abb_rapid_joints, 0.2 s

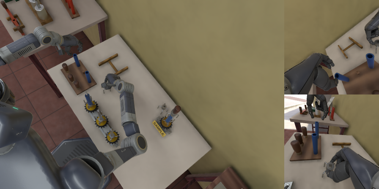R joints 8 47 -70 55 76 -45 -10, 505 107 806, -30 29 -91, 69 72 0, 10, tips 15 30 124, 15 67 125, 6 43 71, -10 40 63, -21 39 57. L joints 76 63 -89 89 65 -53 -4, 521 351 905, 0 0 -100, -97 26 0, 40, tips 15 -19 124, 24 -74 125, 6 -74 125, -10 -40 66, -22 -39 60. Torso joints 620. Base. Camera 148 -294 1946, 36 16 -92, 60 -79 10
T_ROB_R: MoveAbsJ [8.4,46.9,-70.0,55.0,75.8,-44.7,-10.3], vmax, fine, tool0;
T_ROB_R: g_MoveTo 10.3;
T_ROB_R: Set_thumb [15.2,29.8,124.0];
T_ROB_R: Set_index [15.2,66.9,124.8];
T_ROB_R: Set_middle [6.1,43.3,71.1];
T_ROB_R: Set_ring [-10.0,40.4,63.1];
T_ROB_R: Set_little [-21.1,39.2,56.8];
T_ROB_L: MoveAbsJ [76.5,62.8,-88.9,88.7,65.4,-53.4,-4.1], vmax, fine, tool0;
T_ROB_L: g_MoveTo 40.2;
T_ROB_L: Set_thumb [14.7,-19.0,124.3];
T_ROB_L: Set_index [23.6,-74.2,125.4];
T_ROB_L: Set_middle [6.2,-74.2,124.8];
T_ROB_L: Set_ring [-9.9,-40.1,65.7];
T_ROB_L: Set_little [-21.6,-38.8,59.5];
Set_torso [619.8];
Set_base [0.0,0.0,0.0];

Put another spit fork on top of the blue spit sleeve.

T_ROB_R: g_MoveTo 0.0;
T_ROB_R: Set_thumb [16.4,45.4,118.8];
T_ROB_R: Set_index [17.1,51.0,120.3];
T_ROB_R: Set_middle [6.1,43.3,68.1];
T_ROB_R: Set_ring [-10.0,40.4,61.0];
T_ROB_R: Set_little [-20.1,40.2,54.9];
T_ROB_L: g_MoveTo 40.8;
T_ROB_L: Set_thumb [14.7,-18.8,124.3];
T_ROB_L: Set_index [23.6,-74.4,125.4];
T_ROB_L: Set_middle [6.2,-74.3,124.8];
T_ROB_L: Set_ring [-9.9,-40.1,65.8];
T_ROB_L: Set_little [-21.4,-38.7,59.5];
